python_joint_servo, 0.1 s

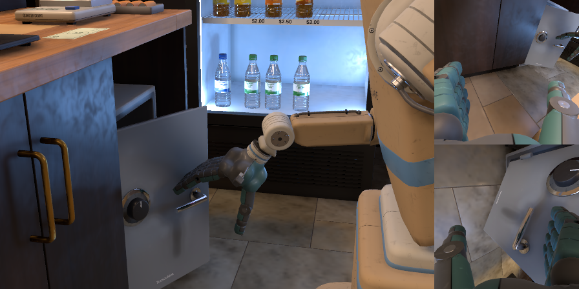R joints -1 37 116 21 -53 22, 517 -392 293, 61 -2 -79, 79 -3 61, 156, tips 0 -96 181, 43 93 184, 14 93 184, -14 93 184, -43 93 184. L joints -26 33 96 152 -46 -34, 325 317 307, 78 -58 -23, -54 -81 21, 156, tips 0 97 180, 43 -93 183, 14 -93 183, -14 -93 183, -43 -93 183. Torso joints 73. Camera 206 828 896, 23 -92 -33, -97 -24 -1
right.servo_j([-0.013, 0.650, 2.030, 0.365, -0.922, 0.384])
right.gripper.move(0.156)
right.move_thumb(0.000, -0.096, 0.181)
right.move_index(0.043, 0.093, 0.184)
right.move_middle(0.014, 0.093, 0.184)
right.move_ring(-0.014, 0.093, 0.184)
right.move_little(-0.043, 0.093, 0.184)
left.servo_j([-0.456, 0.584, 1.678, 2.648, -0.810, -0.591])
left.gripper.move(0.156)
left.move_thumb(0.000, 0.097, 0.180)
left.move_index(0.043, -0.093, 0.183)
left.move_middle(0.014, -0.093, 0.183)
left.move_ring(-0.014, -0.093, 0.183)
left.move_little(-0.043, -0.093, 0.183)
torso.move(0.073)

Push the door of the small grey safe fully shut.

right.servo_j([0.057, 0.720, 1.936, 0.456, -0.891, 0.335])
